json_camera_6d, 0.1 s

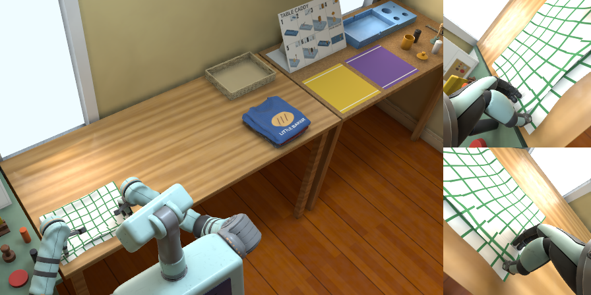R -343 252 1748, 10 81 57, -59 -42 69, 35, tips 13 15 105, 18 63 105, 3 63 105. L -543 354 1638, 10 81 57, 59 42 -69, 35, tips 13 -15 105, 18 -63 105, 3 -63 105. Base. Camera 1491, 6 -68 -73
{"right": {"position": [-0.343, 0.252, 1.748], "rotation": [-0.799, 0.409, -0.441, -0.593, -0.415, 0.690], "gripper": 0.035, "thumb": [0.013, 0.015, 0.105], "index": [0.018, 0.063, 0.105], "middle": [0.003, 0.063, 0.105]}, "left": {"position": [-0.543, 0.354, 1.638], "rotation": [0.799, -0.408, 0.441, 0.593, 0.415, -0.690], "gripper": 0.035, "thumb": [0.013, -0.015, 0.105], "index": [0.018, -0.063, 0.105], "middle": [0.003, -0.063, 0.105]}, "base": [0.000, 0.000, 0.000]}

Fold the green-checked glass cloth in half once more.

{"right": {"position": [-0.336, 0.258, 1.743], "rotation": [-0.799, 0.409, -0.441, -0.593, -0.415, 0.690], "gripper": 0.035, "thumb": [0.013, 0.015, 0.105], "index": [0.018, 0.063, 0.105], "middle": [0.003, 0.064, 0.105]}, "left": {"position": [-0.537, 0.360, 1.632], "rotation": [0.799, -0.409, 0.441, 0.593, 0.415, -0.690], "gripper": 0.035, "thumb": [0.013, -0.015, 0.105], "index": [0.018, -0.064, 0.105], "middle": [0.003, -0.063, 0.105]}, "base": [0.000, 0.000, 0.000]}
